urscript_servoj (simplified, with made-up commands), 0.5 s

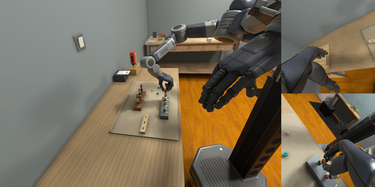R joints 38 79 -106 65 103 -104 -154, 427 -273 926, -1 0 -100, -100 -5 1, 12, tips 15 33 124, 23 60 126, 6 61 125, -10 40 66, -22 39 60. L joints -49 96 61 117 -74 -98 -63, 443 229 1206, 0 0 -100, -100 0 0, 96, tips 15 12 123, 21 -106 124, 4 -106 125, -13 -107 122, -28 -104 102. Torso joints 662. Base. Camera 669 457 1402, -9 -83 -55, -98 15 -8
right: servoj([0.6681, 1.3819, -1.8567, 1.1414, 1.7943, -1.8213, -2.6961])
right: rq_move(222)
right: set_thumb([0.015, 0.033, 0.124])
right: set_index([0.023, 0.060, 0.126])
right: set_middle([0.006, 0.061, 0.125])
right: set_ring([-0.010, 0.040, 0.066])
right: set_little([-0.022, 0.039, 0.060])
left: servoj([-0.8578, 1.6793, 1.0611, 2.0350, -1.2961, -1.7163, -1.1037])
left: rq_move(0)
left: set_thumb([0.015, 0.012, 0.123])
left: set_index([0.021, -0.106, 0.124])
left: set_middle([0.004, -0.106, 0.125])
left: set_ring([-0.013, -0.107, 0.122])
left: set_little([-0.028, -0.104, 0.102])
set_torso([0.662])
set_base([0.000, 0.000, 0.0000])

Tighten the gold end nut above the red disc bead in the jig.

right: servoj([0.8314, 1.3332, -1.7806, 1.1361, 1.9355, -1.6974, -2.2749])
right: rq_move(243)
right: set_thumb([0.015, 0.035, 0.124])
right: set_index([0.024, 0.054, 0.125])
right: set_middle([0.006, 0.053, 0.125])
right: set_little([-0.021, 0.039, 0.060])
set_base([0.000, 0.000, 0.0001])
